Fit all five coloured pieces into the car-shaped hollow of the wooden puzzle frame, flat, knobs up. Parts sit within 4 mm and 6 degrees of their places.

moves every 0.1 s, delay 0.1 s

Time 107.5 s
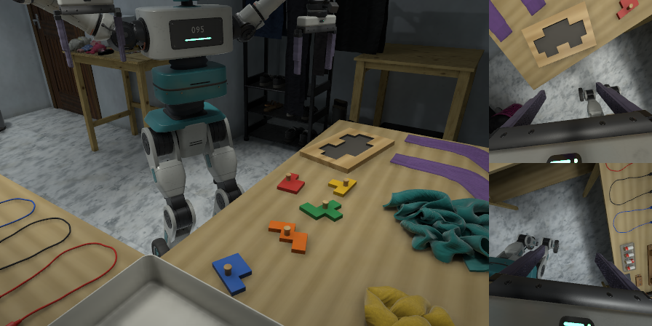C527 R398545502500600500414500448128e336495541 L559565559500600500415500448128e559488633

hold
B503500504
B511500514
B521501528
R502501498 B532501541
L502501500 B541502553
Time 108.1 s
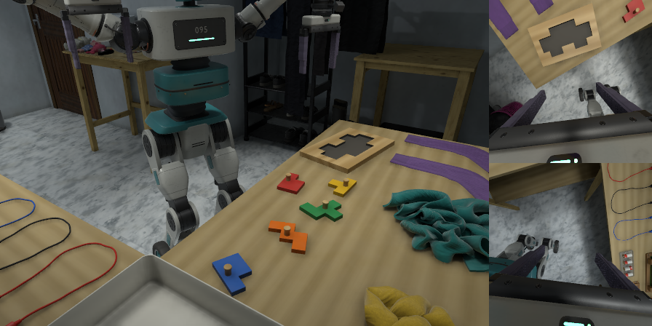C527 R408545494500600500418500443128e342495533 L565565561500600500418500443128e560488634

R502500499 B548502562
L501501501 B552503569
B555504572
R501500500 B556504574
B555504572
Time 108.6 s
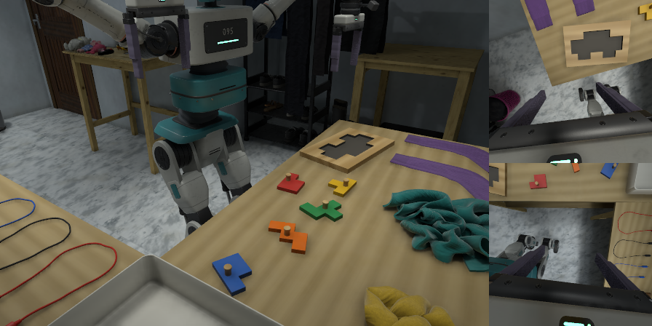C527 R462545466500600500436500423128e391494483 L594565574500600500437500423128e570488644

B551503568
B546503560
B539502551
B530501540
R498500500 L499499500 B520501527
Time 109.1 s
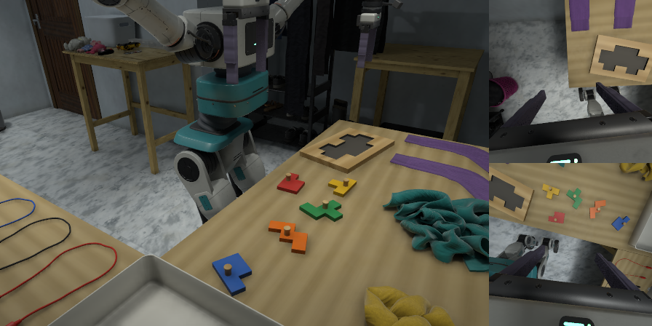C527 R508545456500600500454500411128e435494457 L614565589500600500455500411128e574488652

L499499499 B509501513
R497499501 L499499499
hold
hold
hold
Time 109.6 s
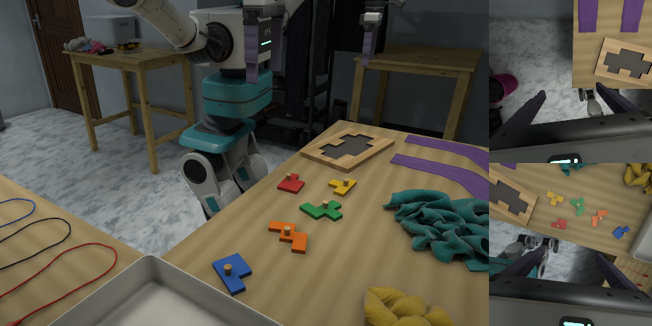C527 R512545456500600500457500410128e439495455 L615565591500600500457500410128e575488653

hold
hold
hold
hold
R499502498500502500500
R497505495500505499500
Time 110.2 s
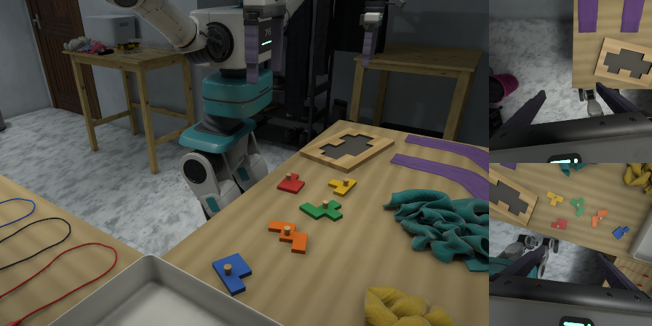C527 R512545456500600500456500410128e439495455 L616565591500600500457500410128e575488653

R495508492501507499500
R493511489502509499500e491512497
R493515488502512499500
R493519488502514499500
R493522488502514499500
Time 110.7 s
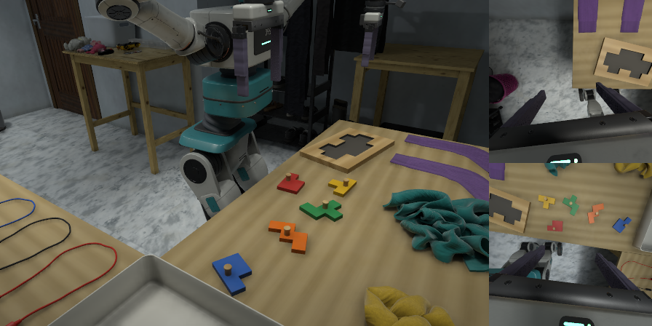C527 R509551450502600503441504419128e435501453 L616565591500600500457500410128e575487653

R494525489502515499500
R496529491503515500500e494528492
R499531494503514500500e498532490
R503533496503513500500e501531490
R507533499503513501500e505529489
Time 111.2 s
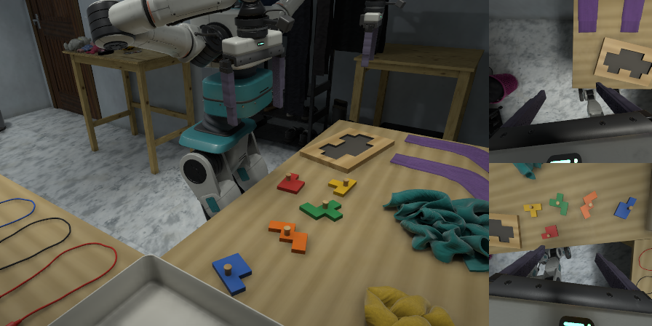C527 R507568445505600508420509441128e431519448 L616565591500600500457500410128e575488653

R510532503502511502500e510528488
R512531506501509502500e513528488
R514528508500508502500e515524489
R516525509499507502500e518518490
R516523509499505502500
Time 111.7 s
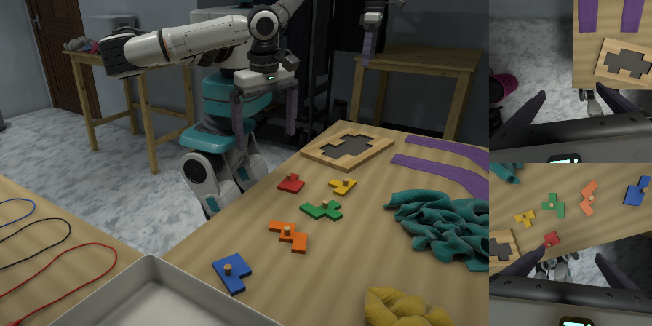C527 R513583448504600509411507455128e436530443 L615565591500600500457500410128e575488653

R516519509498504502500
R515516508497503501500e519512492
R514513507496502501500e517504494 Le500498500
R512510506496502501500e515501494
R511508505496502501500e515502495
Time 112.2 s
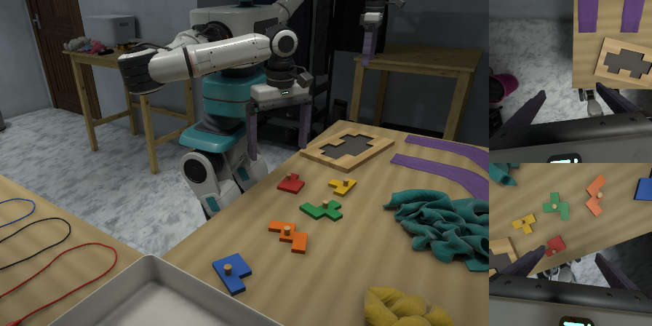C527 R522593453501600503408502461128e449537438 L615565591500600500457500410128e575487653

R508506504497501501500e511501496
R505504503498501500500e506500497
Re503499499
hold
R500500500
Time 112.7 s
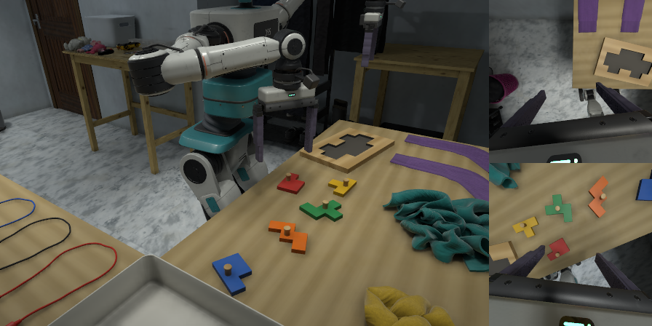C527 R525595454500600500407500462128e452537437 L616565591500600500457500410128e575488653

hold
hold
R501504502500501500500
R502509506500503500460
R505519515500508500460
R509529524500512500460
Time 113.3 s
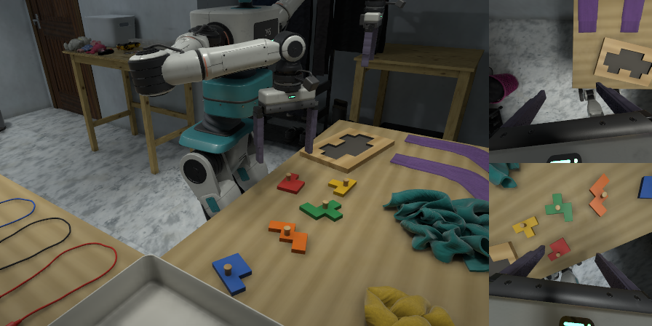C527 R525598456500600500406500466126e454539436 L616565591500600500457500410128e575488653

R510534528500514500460
R510533526500514500460
R507523519500509500460
R503512510500505500460
R501504504500502499462
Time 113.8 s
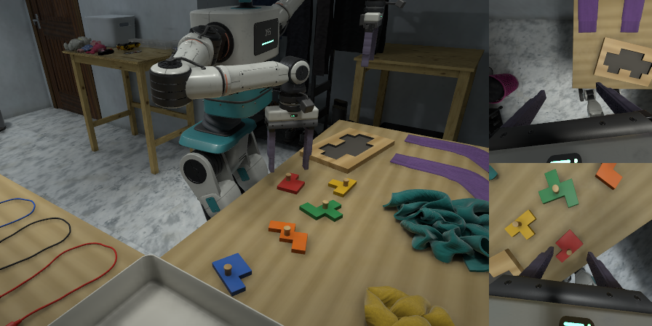C527 R530613468499600500401499487063e463544435 L616565591500600500457500410128e575487653

R500501501
hold
hold
hold
hold
hold
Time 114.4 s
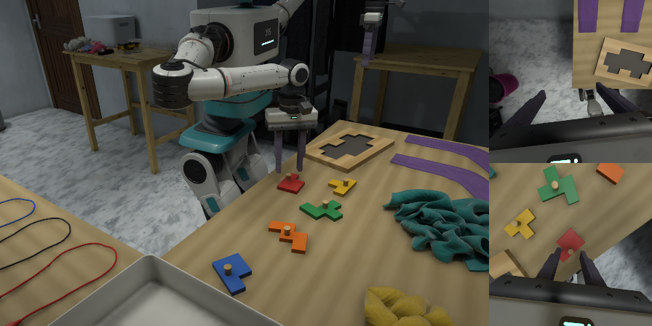C527 R530613469500600500401500488048e463544435 L616565591500600500457500410128e575488653

hold
hold
hold
R500504500
R500509500
R500514500501500500500
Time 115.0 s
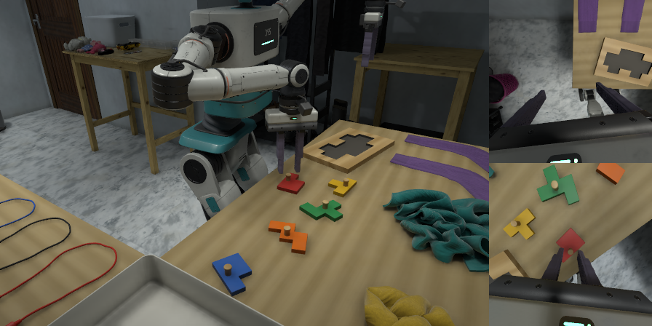C527 R530615469500600500401500488036e463545435 L616565591500600500457500410128e575488653

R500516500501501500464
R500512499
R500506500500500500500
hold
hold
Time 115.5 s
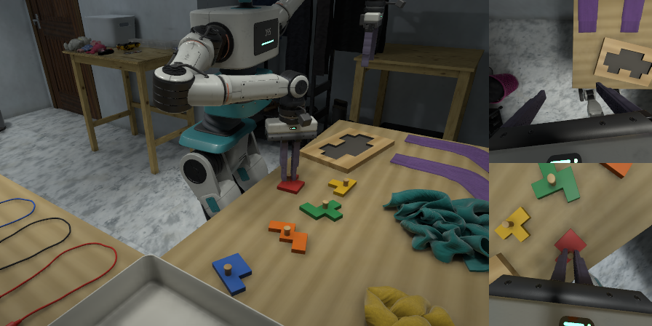C527 R530620469500600500401500488014e463546436 L616565591500600500457500410128e575488653

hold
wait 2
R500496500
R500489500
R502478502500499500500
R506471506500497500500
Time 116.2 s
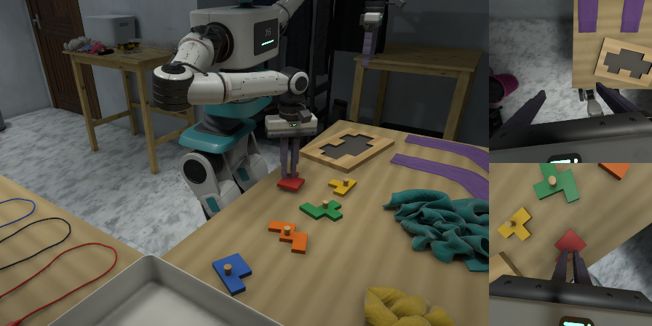C527 R530617469500600500401500488014e462546436 L616565591500600500457500410128e575488653

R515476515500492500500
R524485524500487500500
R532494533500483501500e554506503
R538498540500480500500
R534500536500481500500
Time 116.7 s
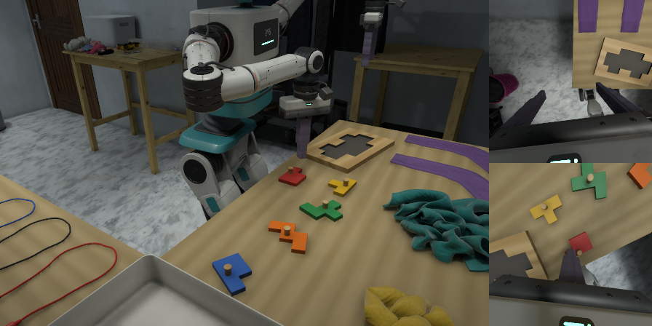C527 R544608483500600500407500463000e486547437 L616565591500600500457500410128e575487653

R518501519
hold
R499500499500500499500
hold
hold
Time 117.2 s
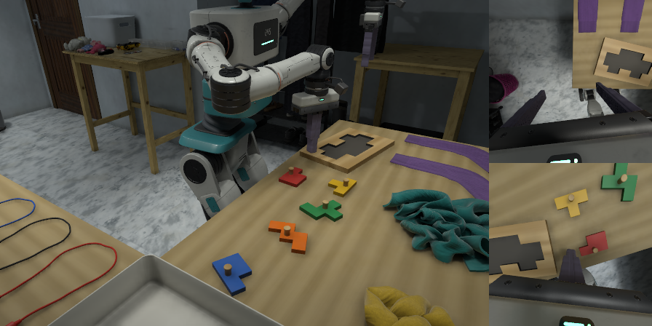C527 R549608488500600500411500454000e493548439 L615565591500600500457500410128e575487653

R497501498500503500500
R493503495500507500536
R484507489500515500500
R475510484500524500500
R470512482500528500500
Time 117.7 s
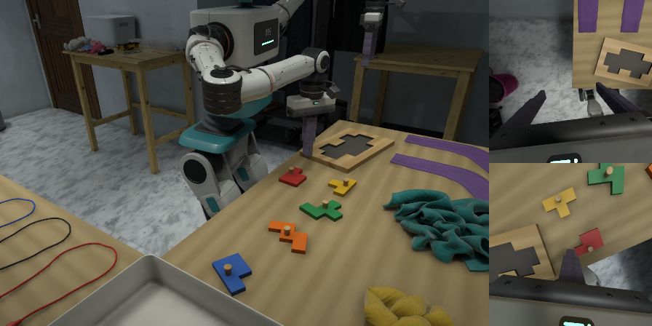C527 R544610485500600500405500470000e488549437 L616565591500600500457500410128e575488653

R472511482500527500500
R480508487500519500500
R489505493500510500500
R496502497500504500500
hold
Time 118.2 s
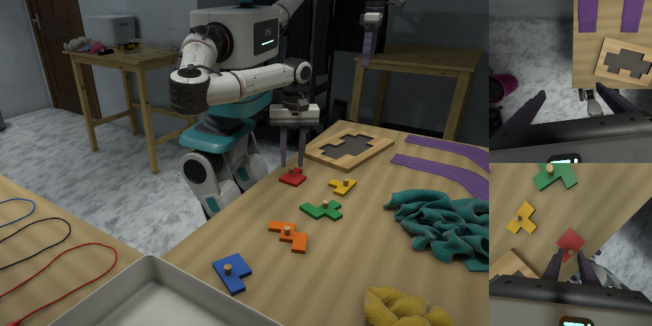C527 R533615478500600500400500505036e471548435 L616565591500600500457500410128e575488653

hold
R500504501
R500508501
R500511501
R501512500500500500464
R500510500
